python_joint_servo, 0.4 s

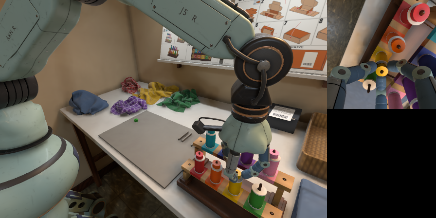R joints 62 46 75 8 56 -66, 273 -540 919, 0 0 -100, 100 -1 0, 19, tips 0 -18 146, 17 10 146, -14 8 146. Torso joints 274. Base. Camera -17 -615 1228, 62 64 -46, 69 -72 -8
arm.servo_j([1.079, 0.800, 1.300, 0.148, 0.981, -1.151])
arm.gripper.move(0.019)
arm.move_thumb(0.000, -0.018, 0.146)
arm.move_index(0.017, 0.010, 0.146)
arm.move_middle(-0.014, 0.008, 0.146)
torso.move(0.274)
base.move(0.000, 0.000, 0.000)

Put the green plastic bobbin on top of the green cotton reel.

arm.servo_j([1.044, 0.663, 1.492, 0.152, 0.922, -1.125])
arm.gripper.move(0.037)
arm.move_thumb(0.000, -0.027, 0.146)
arm.move_index(0.022, 0.013, 0.146)
arm.move_middle(-0.023, 0.013, 0.146)
